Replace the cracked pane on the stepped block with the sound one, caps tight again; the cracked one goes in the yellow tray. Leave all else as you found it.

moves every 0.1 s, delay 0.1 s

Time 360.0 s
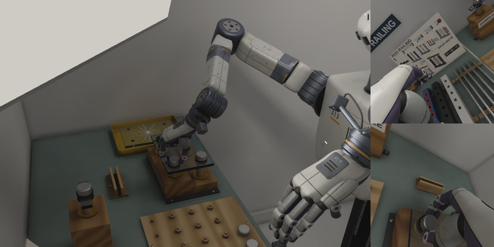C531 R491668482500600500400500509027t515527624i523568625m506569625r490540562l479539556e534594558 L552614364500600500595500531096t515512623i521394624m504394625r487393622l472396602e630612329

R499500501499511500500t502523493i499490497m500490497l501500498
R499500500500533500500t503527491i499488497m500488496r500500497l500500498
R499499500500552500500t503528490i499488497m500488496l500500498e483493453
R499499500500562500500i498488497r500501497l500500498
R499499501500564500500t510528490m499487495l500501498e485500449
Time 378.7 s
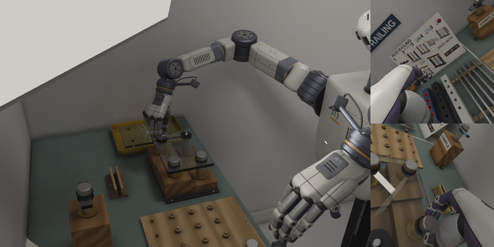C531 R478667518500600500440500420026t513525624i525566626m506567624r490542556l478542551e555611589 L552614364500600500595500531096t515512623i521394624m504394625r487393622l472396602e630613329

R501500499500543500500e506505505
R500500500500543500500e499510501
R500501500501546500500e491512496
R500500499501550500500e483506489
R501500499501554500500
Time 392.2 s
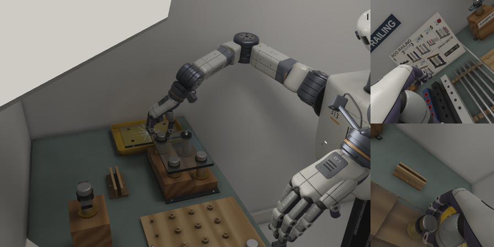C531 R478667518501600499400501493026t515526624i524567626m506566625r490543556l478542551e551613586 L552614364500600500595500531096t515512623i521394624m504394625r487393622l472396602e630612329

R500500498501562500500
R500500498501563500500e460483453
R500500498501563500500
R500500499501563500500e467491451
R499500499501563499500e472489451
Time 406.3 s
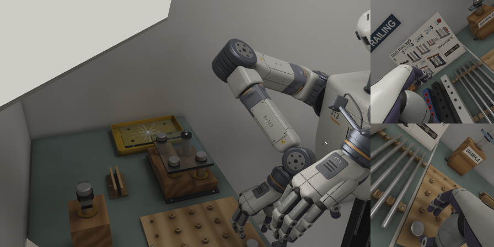C531 R545684421500600500404500472045t515517624i524577625m506577625r490540566l479539560e530596490 L552614364500600500595500531096t515512623i521394624m504394625r487393622l472396602e630613329

Re495509503
hold
hold
hold
R499507501
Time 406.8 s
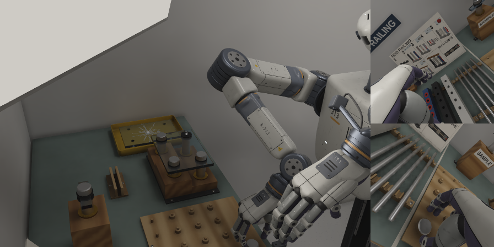C531 R545686421500600499405500468045t515517624i524577625m506577625r490540566l479539560e529598491 L552614364500600500595500531096t515512623i521394624m504394625r487393622l472396602e630612329

R499513502501500500500
R500516502
R500513501t500506500i500494500m500494500
R500508500t500503500i500496500m500496500
R500503500t501506499m500497499r500500499l500500499
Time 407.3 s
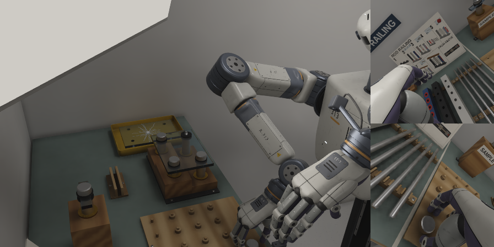C531 R545692422500600500405500468041t515519624i524574626m506574625r490540566l479539560e528602489 L552614364500600500595500531096t515512623i521394624m504394625r487393622l472396602e630612329

Rt500504500i500495500m500495500r500500499l501500500
Rt500504500i500495500r499500500
Ri500495500r500500501
Rt500504500i500495500m500495500
Rt500503499i500497499m500498499
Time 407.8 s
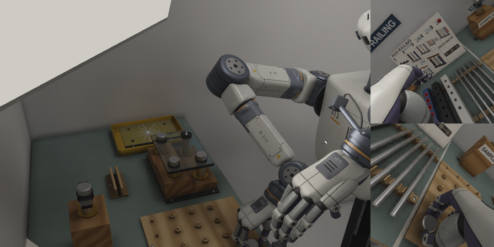C531 R545692422500600500405500468030t515524624i524568626m506568626r490540566l479539560e528602489 L552614364500600500595500531096t515512623i521394624m504394625r487393622l472396602e630612329

Rt501508498i499495498m500496498r500500497l500501498
Rt501512497i499495498m500496498l500500497
R500499500r500500497l501500497
R500491500t501512498i499494499m500496499r500500497l501500497
R500481501i499493499m499495499r500500497
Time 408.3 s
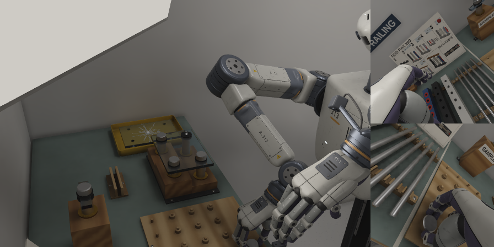C531 R545691422500600500405500468027t515525624i524568625m507567625r490540563l479539556e528601489 L552614364500600500595500531096t515512623i521394624m504394625r487393622l472396602e630612329

R498467503500497500500t501512497r500500497l500500498e502477516
R497456506500494500500t501512497i499492498r500500497l500500498e503470525
R496446509500490500500t501514497i499492498m500494498l500500498e503465537
R494444514500488500500t501515496i499491497m500493497r500501497l500501498e503467546
R490446524500486500500l500501498e502472559
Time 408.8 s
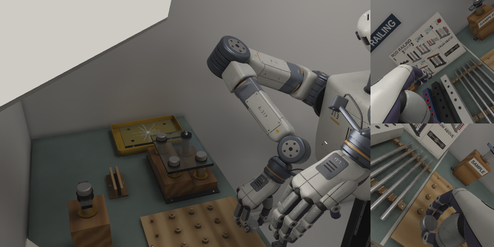C531 R543671425500600500410500457026t515526624i524567625m506567625r490540559l479539553e530588503 L552614364500600500595500531096t515512623i521394624m504394625r487393622l472396602e630613329

R486455535500485499500i499491498e502481570
R481470546500485499500t501516496m500494498r500501499l500501499e502494579
R477484553500486500500e504505583
R476495557500487500500e508515584
R476499557500487500500r499501499l500501499e514521583
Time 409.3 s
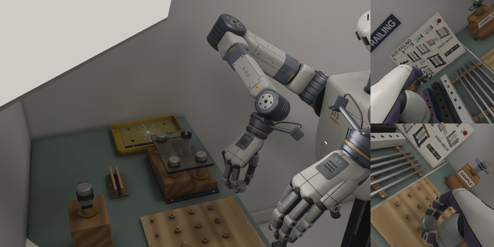C531 R534657446500600500422500437026t515526624i524567626m506567625r490541557l478541551e531586539 L552614364500600500595500530096t515512623i521394624m504394625r487393622l472396602e630613329

R476500557500487500500e521526581
R476500555500486500500e527528575
R479500548501479500500
R483500540501472500500
R486500533501466500500
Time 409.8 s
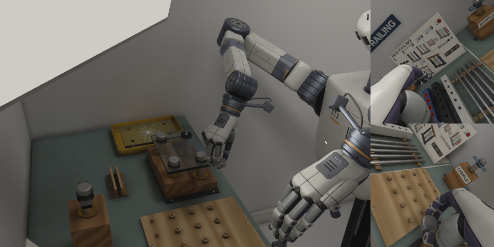C531 R524657471500600500445501417026t515526624i524567626m506567625r490542556l478542551e543599573 L552614364500600500595500531096t515512623i521394624m504394625r487393622l472396602e630612329

R487500529500464500500
R487500527500463500500
R488500527500462500500
R487500529500459500500
R487500532500455500500
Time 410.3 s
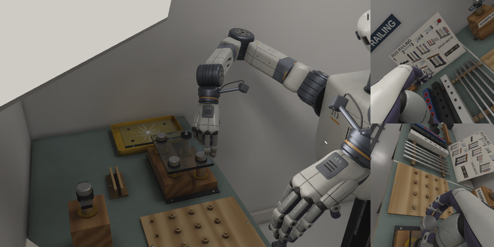C531 R517657484500600501503501400026t515526624i524567626m506567625r490542556l478542551e548610582 L552614364500600500595500531096t515512623i521394624m504394625r487393622l472396602e630612329

R485500535500451500500
R484500538500446500500e483503484
R483500540500443500500e479499478
R482500542500440500500e478496475
R482500542501440500500
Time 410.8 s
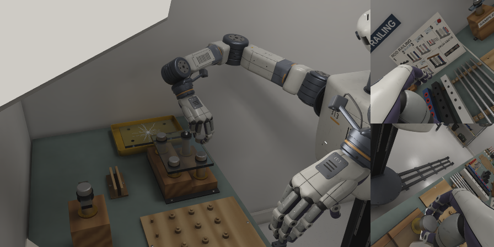C531 R509658505500600499584499446026t515526624i524567626m506567625r490542556l478542551e541612576 L552614364500600500595500531096t515512623i521394624m504394625r487393622l472396602e630613329

R481500543501439500500
R483502540502442500500e486489478
R485505535502447500500e493473481
R487507530502452501500e498463483
R490509524502461501500e500473488
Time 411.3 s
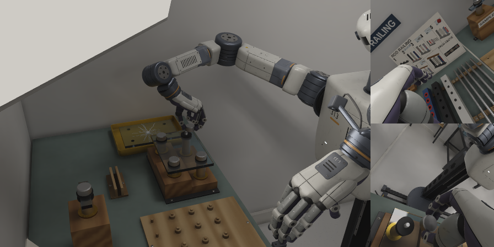C531 R501660522501600499595500530026t515526624i524567626m506567625r490542556l478542551e535605566 L552614364500600500595500531096t515512623i521394624m504394625r487393622l472396602e630612329

R493510517502470501500e500486493
R496508509502483501500e500496498
Re500498499
hold
R500499500
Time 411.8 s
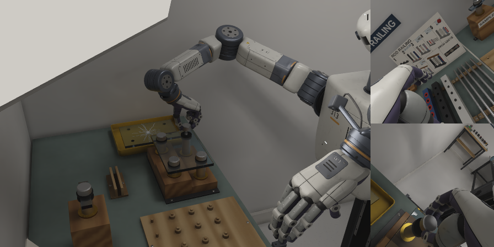C531 R500662525500600500587500549026t515526624i524567626m506567625r490542556l478542551e535601565 L552614364500600500595500531096t515512623i521394624m504394625r487393622l472396602e630613329

R500499500500500500500
hold
hold
R500503499
R500506498
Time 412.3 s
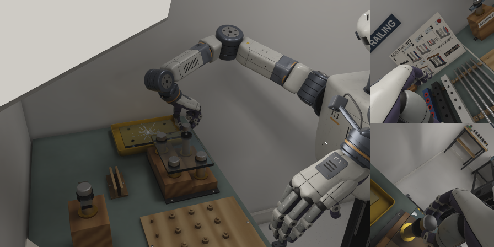C531 R500663525500600500587500549026t515526624i524567626m506567625r490542556l478542551e535602565 L552614364500600500595500531096t515512623i521394624m504394625r487393622l472396602e630613329

R500507499
R500507500
R500506500
R500506500500504500500
R500504500500523500500
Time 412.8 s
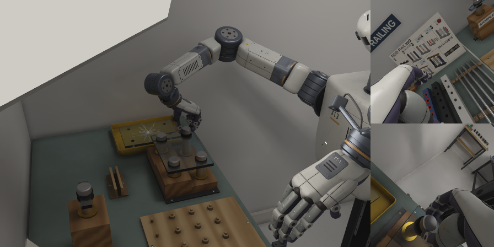C531 R500666525500600500588500548026t515526624i524567626m506567625r490542556l478542551e535603564 L552614364500600500595500531096t515512623i521394624m504394625r487393622l472396602e630613329

R500502500499545500500e506505512
R500501500499559500500
R500501500499563500500e518507527
R500501500500563500500
R500501500500564500500
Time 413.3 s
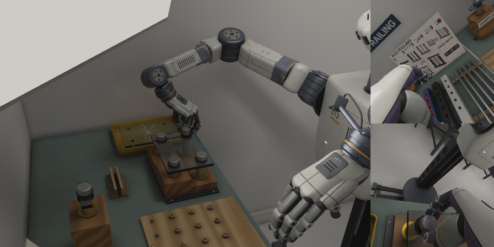C531 R500666525500600500593500463026t515526624i524567625m506566625r490542556l478542551e541606574 L552614364500600500595500531096t515512623i521394624m504394625r487393622l472396602e630613329

R500501500500564500500e536524542
R500501500499564500500t501516496i498491497m501495499r500501499
R500501500499564501500
R500501500500563501500
R500501500500561501500
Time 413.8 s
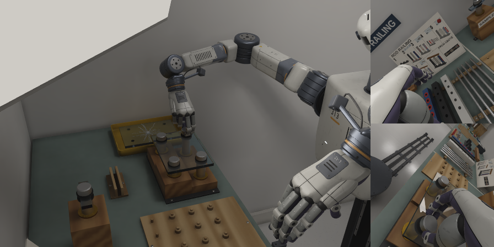C531 R500666525500600501514501401026t513526624i524567625m507567625r490543556l478542550e560617593 L552614364500600500595500531096t515512623i521394624m504394625r487393622l472396602e630613329

R500501500499559500500
R500501500499555500500
R500501500499553500500t504516496
R500501499500551500500
R500501499500551500500
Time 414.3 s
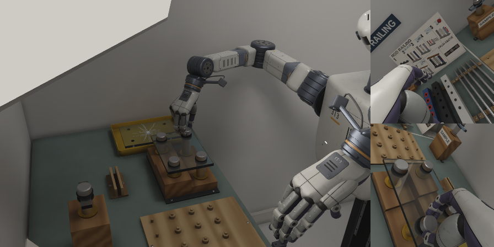C531 R500666525500600500430500428026t513526624i524567625m507567625r490543556l478542550e574625600 L552614364500600500595500531096t515512623i521394624m504394625r487393622l472396602e630613329

R500501499500551500500
R500501500500552500500
R500501500501554500500e473482488
R500501499501556499500
R500501499501560499500t505516496m499494498e451466471
